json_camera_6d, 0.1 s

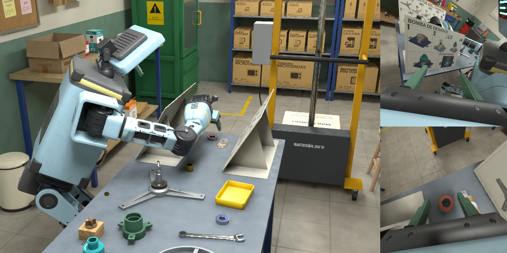R 109 2 2165, 28 54 79, 90 15 -42, 65. L -282 -271 2226, 48 69 -54, -73 -3 -69, 77. Base. Camera 847, 0 -93 -36
{"right": {"position": [0.109, 0.002, 2.165], "rotation": [0.346, -0.826, 0.445, 0.897, 0.152, -0.416], "gripper": 0.065}, "left": {"position": [-0.282, -0.271, 2.226], "rotation": [0.490, -0.723, -0.487, -0.727, -0.031, -0.685], "gripper": 0.077}, "base": [0.000, 0.000, 0.000]}

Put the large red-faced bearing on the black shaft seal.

{"right": {"position": [0.109, 0.008, 2.169], "rotation": [0.337, -0.831, 0.443, 0.902, 0.151, -0.404], "gripper": 0.065}, "left": {"position": [-0.282, -0.271, 2.226], "rotation": [0.490, -0.723, -0.487, -0.728, -0.032, -0.685], "gripper": 0.077}, "base": [0.000, 0.000, 0.000]}
